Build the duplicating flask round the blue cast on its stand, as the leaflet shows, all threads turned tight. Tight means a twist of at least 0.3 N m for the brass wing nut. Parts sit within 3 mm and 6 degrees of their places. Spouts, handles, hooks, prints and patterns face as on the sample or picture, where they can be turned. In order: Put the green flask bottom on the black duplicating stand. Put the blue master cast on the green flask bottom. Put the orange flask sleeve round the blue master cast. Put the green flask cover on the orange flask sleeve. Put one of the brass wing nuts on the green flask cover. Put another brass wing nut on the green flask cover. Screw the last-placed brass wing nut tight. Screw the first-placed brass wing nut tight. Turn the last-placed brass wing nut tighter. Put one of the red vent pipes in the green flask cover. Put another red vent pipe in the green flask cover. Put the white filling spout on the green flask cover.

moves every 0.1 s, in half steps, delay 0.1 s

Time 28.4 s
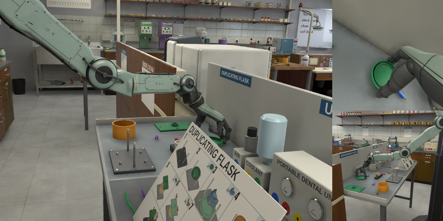C514 R548612567500600501599500514105t519494648i531618651m508617650r487549572e444542515

R461448472
R455452470500498500500r500501498
R452450467
R449448462499498502500
R442448457r500502499
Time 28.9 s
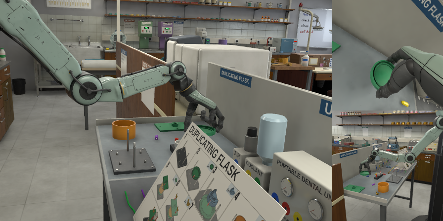C514 R537598560501600501599499515105t519494648i530618651m508617650r487550568e433554508

R432452451499496502500
R421460445
R416472441500496500500
R418484440
R418492440500496503500
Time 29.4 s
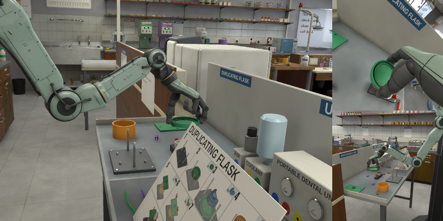C514 R515586544502600501598498518105t519494648i530618651m508617650r487552567e414567496

R416498438
R415500440499496502500
R415500440
R416498438499496502500
R418500440
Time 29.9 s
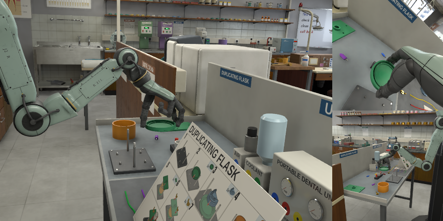C514 R492586528502600501598498521105t519494648i530618651m508617650r487552567e393573484

R421500442499498502500
R433500452499498502500
R451500466499498502500
R472500480
R491500493
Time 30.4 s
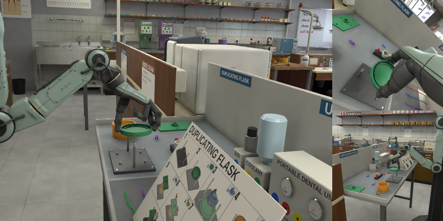C514 R475586516502600501597498524105t519494648i530618651m508617650r487552567e378574477

hold
hold
hold
hold
R491516505503498500500
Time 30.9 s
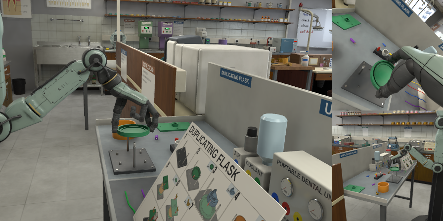C514 R474586515501600501597499524105t519494648i530618651m508617650r487552567e377574477

R484540510504498501500
R488562508
R496576502
R500566500
R500544500
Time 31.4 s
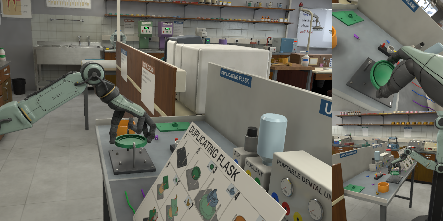C514 R472599516500600502597499525105t519494649i530618651m508617650r487552567e369574474

R500520500
hold
hold
hold
R500500500
hold
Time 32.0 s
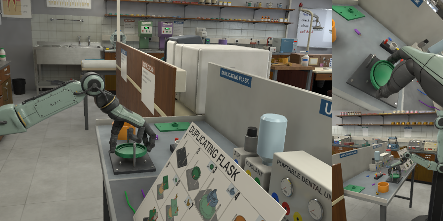C514 R472605516501600503597499524105t519494649i530618651m508617650r487552567e367573473

hold
hold
R500506500
R500516500498500499500
R500518500
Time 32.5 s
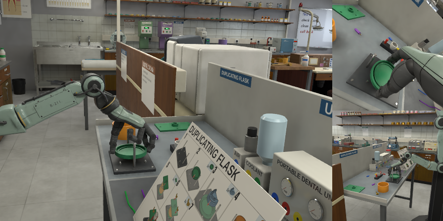C514 R472607516501600502597498524105t519494649i530618651m508617650r487552567e366573473

R500516500
R500516500501500498500
R500514500
hold
hold
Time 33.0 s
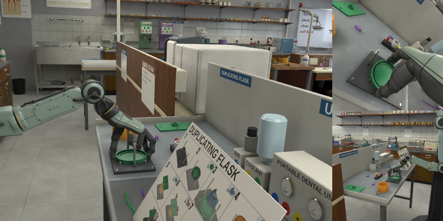C514 R472611516502600502597498524105t519494649i530618651m508617650r487552567e365573472

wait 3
R498502499t500509502i500498501m500495501
Rt500499500i500501500m500499500
R500500500m500501500
hold
Rt500500501i500501500m500501500
Rt500499501m500501500
Rt500496500m500505500r500500501
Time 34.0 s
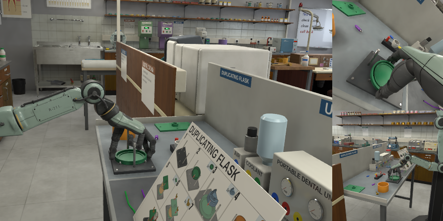C514 R472611516502600502597498524109t519491648i531620651m508619650r487552567e365573472

Rt501496499i500503499m500506500r500498505
Ri500504499r500499506
Rt500499500i500504499r500499506
Rr500499506
Rr500498505
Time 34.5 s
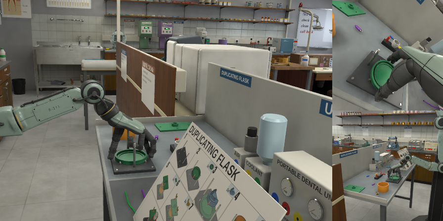C514 R472611516502600502597498524115t520487648i531624650m508625650r487550575e365573472

Rr500498505
hold
hold
hold
R500484500
R500470500
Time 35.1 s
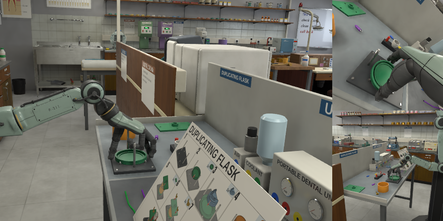C514 R472610516502600502597498524115t519488648i531625649m508625650r487548580e365573472

R500470500
R500476500
R500486500
hold
hold
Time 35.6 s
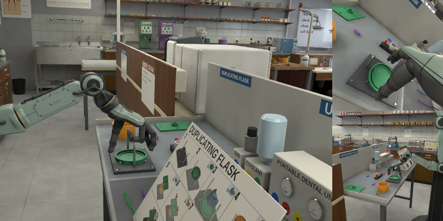C514 R472604516502600502597498524115t519488648i531625649m508625650r487548580e366573473

hold
Ri498500500m500492500
Ri495501500m498469494
Rt500499500i491500499m498440471
Ri492500499m500439446
Ri494501499
Rm502487473
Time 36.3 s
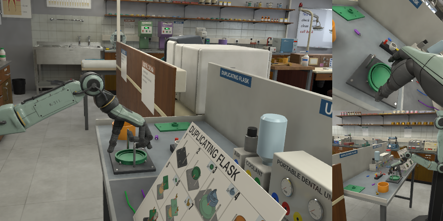C514 R472604516502600502597498524083t519487648i521621650m507558610r487548580e366573473

Rm501497492
Rm500499493
hold
hold
R501496496t500503501i500499500
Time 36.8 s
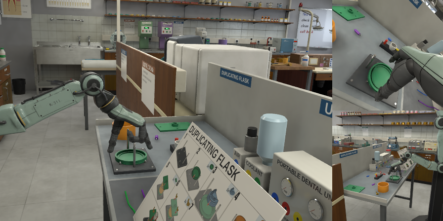C514 R472604516502600502597498524082t519487647i520623649m508552590r487548580e366573473

R507486475499504502500t500508501i500496501
R514476450499510502500t500511501i500493501
R522466428499514502500t500512500i500493499
R530462414496516502500t500511500i500494499
R543464411496516502500t500505500
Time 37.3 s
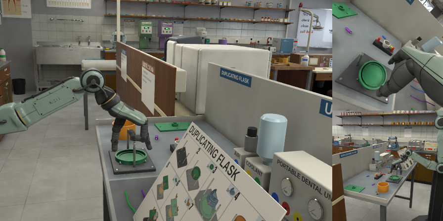C514 R475600506501600502598499518065t520498649i520613652m508552590r487548580e368574475

R554470416496518502500t500504500i500500499
R567480423493520502500i500498500
R576488427493520502500t500503500
R584494434494520501500t500509500i500492500m500500498r500500498
R585498438494520501500t500501500i500498500m500501500r499500500
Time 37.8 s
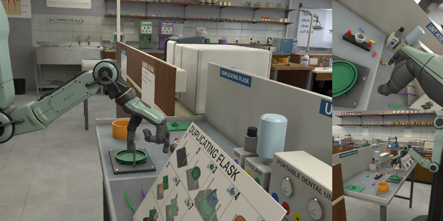C514 R490593483499600499600501501056t520505649i520608650m508552590r487548580e384574478

R587500439494520501500t500504500i500496500m501500500r500500499
R589500440494520501500t500496500i500502500m500500501r500500501
R589500440494520501500
R587500442494520501500
R584498442494520498500
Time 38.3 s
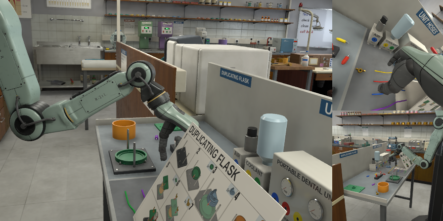C514 R514592466496600495598503482052t520508649i520605650m508552589r486548579e408570476

R578498447494518498500
R561500459496514499500
R541500474498508499500
R520500488497504498500
hold
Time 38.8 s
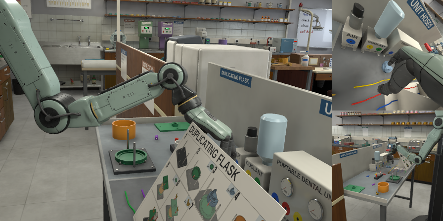C514 R532592453495600493595503468053t520506649i520606650m508552589r486548580e425564472

hold
hold
hold
hold
R514506488500510500500t500502500
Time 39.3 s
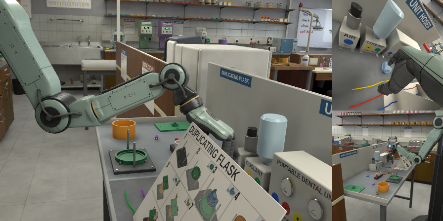C514 R533592453495600492595502468053t520506649i520606650m508552589r486548580e425564472

R530512475497522500500t500507500i500495500m500500499r500500499
R541518464496528502500t500501500i499500500m500500501r500500501
R549522457494534501500t500504500i500496500m501500500r500500499
R549522457496536499500t500497500i500501500m500500501r500500501
R545520462496532499500t500498500
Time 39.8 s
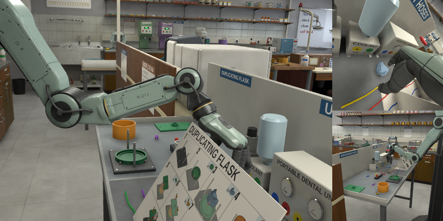C514 R543597444492599491584502446048t520510649i520603650m508552590r486548579e437556471

R535516469496524499500
R523510480496516499500
R510504490498508499500
R502500497498502499500
hold
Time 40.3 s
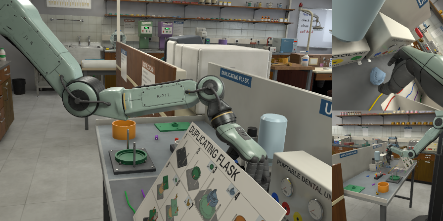C514 R550600438490599490574500433051t520508649i520604650m508552590r486548580e444551471

hold
hold
R503520502500496500500
R503540505500492500500
R500548503500492500500
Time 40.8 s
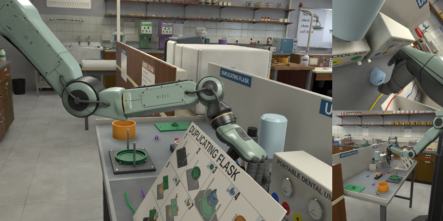C514 R550603438491599489575500434051t520508649i520604650m508552590r486548580e444551471

R499544502501494498500t500502500i500499500
R498534499501496498500t500505500i500496500
R497526498
R498514499t500504500i500496500
Rt500503500m500500499r500500499
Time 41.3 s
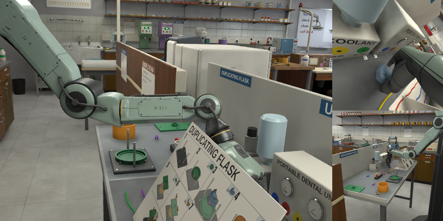C514 R550613438491599489578500437046t520512649i520601650m508552590r486548580e443552470

Rt500508500i500493500m500500497r500500497
Rt500501500i500499500m501500500r500500499
Rm500500501r500500501
Rt500501500i500497500
Rt500509499i500490499m500500498r500500499
Rt501515498i501485498m500500496r500500496
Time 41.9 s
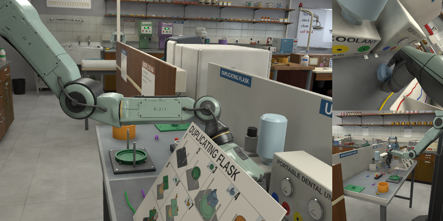C514 R550613438492599489578500437040t520515649i520597650m508552590r486548580e443552470

Rt501515498i502485498
Rt501517498i502484498m500500496r500500496
Rm500500496r500500497
Rm500500496r500500497
Rm500500496r500501497
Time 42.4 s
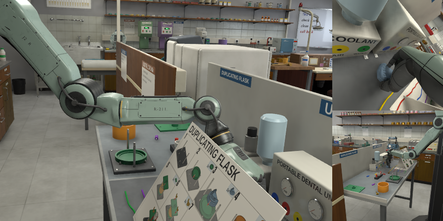C514 R550613438492599489578500437036t519518649i520594650m508553583r486549574e443552470

hold
Rm500500496r500501497
R498496503
R492480517500496500500m500501497r500501497
R484464533500492500500
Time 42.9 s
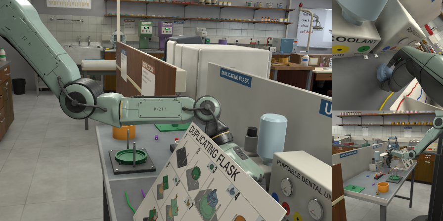C514 R549612439492599489578500438036t519518649i520594650m508553578r486550570e441553471

R470462560500486500500
R461468584500480500500m500501499r500501499
R455476595502476501500
R451478594502476501500
R445482592502476501500
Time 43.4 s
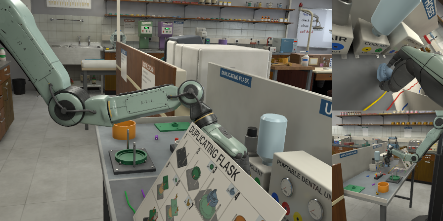C514 R540604459494599488588499452036t519518649i520594650m508554576r486551568e428562478

R442486589502476501500
R434490586502474501500
R430494582502474501500
R427498580502474501500
R423500577502474501500
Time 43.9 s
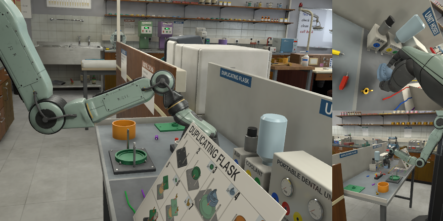C514 R525600480497599487596499472036t519518649i520594650m508554576r486551568e414568482

R420502575502474501500
R418502571500474503500
R414504567500474503500
R412506563502476501500
R408508555502476501500
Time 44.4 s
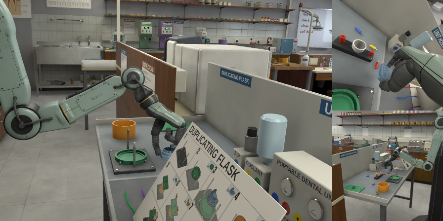C514 R500601502501599487600499498036t519518649i520594650m508554576r486551568e390574481

R403510548499476502500
R404510544499476502500
R412510537500478503500
R432508528502482501500
R454506520502488501500
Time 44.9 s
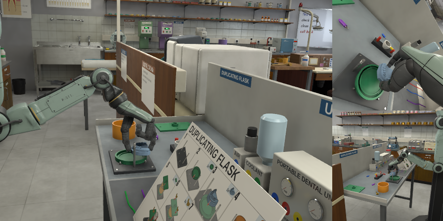C514 R476603514504599486598499520036t519518649i520594650m508554576r486551568e371574473

R478504511
R495502503
hold
R500500500
hold
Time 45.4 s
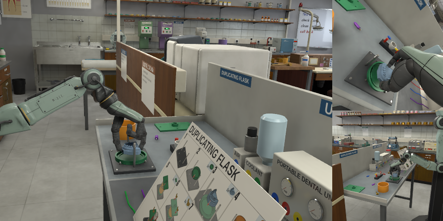C514 R471604516504599487597499523036t519518649i520594650m508554576r486551568e370574472

hold
R500508500499500502500
R502516501498500503500
R502516501498500503500
R500514500
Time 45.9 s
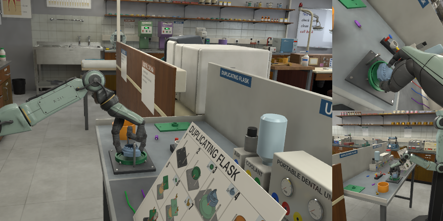C514 R472606516502599486597501523036t519518649i520594650m508554576r486551568e370574473

R499514502
R499512502
R500506500
hold
hold
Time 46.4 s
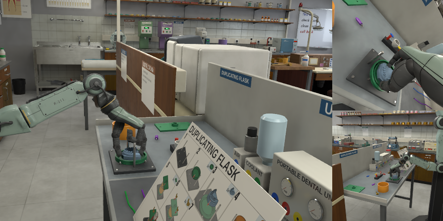C514 R471609516502599486597502523036t519518649i520594650m508554576r486551568e370574472

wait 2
Rt501508499i501492499
Rt500501500i500499500
Rt500499500i500501500
hold
R500498500
R500494500t500499500i500501500
R500482500t500495500i500504500
R500466500i500505500m500499505r500498505
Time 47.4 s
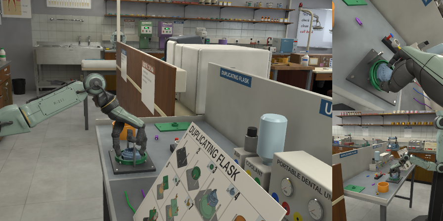C514 R471608516502599486597502523039t520517649i520596650m508554576r486551568e370574473

R500458500m500499507r500499506
R500462500m500500507r500499506
R500476500m500500507r500499507
R500490500m500499506
Rm500499505r500499504
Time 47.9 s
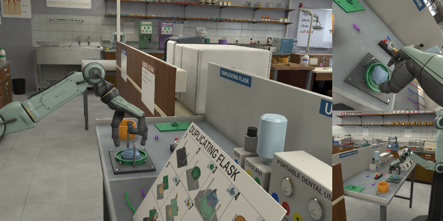C514 R471599516502599486597501523046t520512649i520600650m508553585r487549576e373574474

Rr500500502
Rm500500502
Rr500500501
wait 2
Rt500499500i500501500m500500501
Rt500494501i502508501m499501513
Rt500485501i506513501m498512537
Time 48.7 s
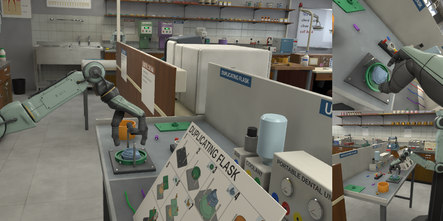C514 R471599516502599486597502523048t519510649i520602650m508552593r487549580e373574474

Rt500479500i507520500m499546555
Rt500482498i507517499m501569545
Ri506511498m502552522
Rt500496499m502530502
Rm501513499
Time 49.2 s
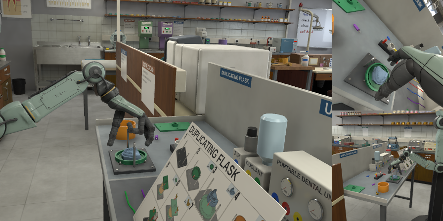C514 R471599516502599486597502523113t519488648i530625649m508616650r487549580e373574474

hold
hold
R493494525497494498500t500501500i500498500m500499500
R485490554494488495500
R479488578489484491500i500499500
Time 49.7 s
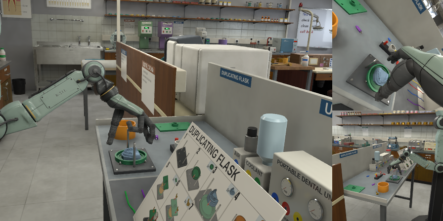C514 R470598520504599484596501526115t519488648i531624649m508625650r487549580e373574474

R473488591487482490500
R471488597487480490500
R474490597487480490500
R474494597486480492500
R473498598486480492500
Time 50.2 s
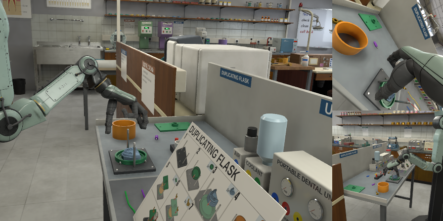C514 R463595547518594472589496545115t519488648i531624649m508624650r487549580e382574481

R473500598486480492500
R471502597485482493500
R472502596485482493500
R475502595485480493500
R475502593485482493500
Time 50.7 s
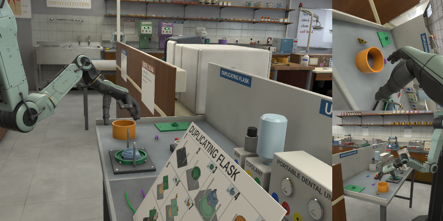C514 R456595574532587462579498561115t519488648i531624649m508624650r487549580e387572498

R477500584487484494500
R483500563489488494500
R488500541492492497500
R492500519
R499500504502498501500
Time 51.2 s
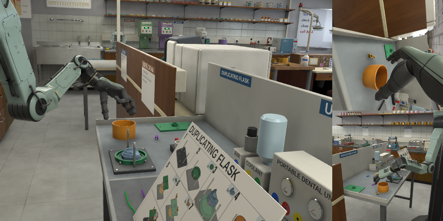C514 R452595589539581457573501568115t519488648i531624649m508624650r487549580e389568511

R501500498
hold
hold
hold
R509518492
R517534485
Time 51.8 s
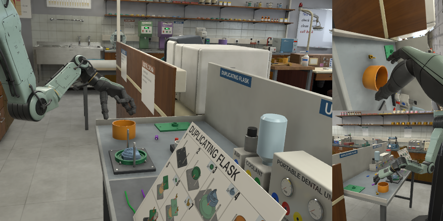C514 R452595589539582458573500568115t519488648i531624649m508624650r487549580e389569510

R518540481
R517536482t500506501i500496501m500498500
R514530486t500507501i500493501m500495500
R512522489m500494500
R505512494t500501500i500498500m500499500
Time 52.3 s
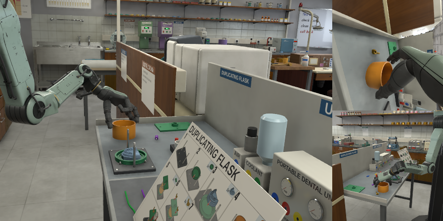C514 R457604585539582458573501568109t520493648i530620650m508622650r487549580e389570505

Rt500507501i500498500m500497500r500500499
Rt500501500i500500499r500499500
Rt500505501i500499500m500496500r500500499
Rt500497500i500501500m500499501r500500501
Rt500500499i500498500m500498500
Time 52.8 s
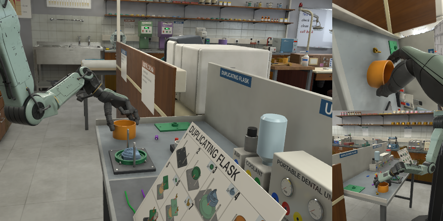C514 R457606584539582458573500568099t520499649i530617650m508616650r487548579e389570504

Rt500502499i500495500m500495500
hold
Rt500505500i500495500m500495500
Rt500506501i500498500m500498500r500500499
Rt500517501i500494501m500494500r500500497
Rt500527500i500489501m500489499r500500496
